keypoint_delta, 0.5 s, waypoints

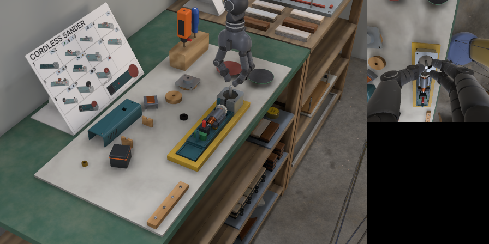R 161 1017 1479, 2 100 -9, 87 -6 -49, 13, tips 0 -20 177, 15 17 178, -15 14 178. Base. Camera 1158, 0 63 77, 100 0 0

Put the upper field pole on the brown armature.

R306486507454500506544502530t500481500i500520500m500523500 B500500500
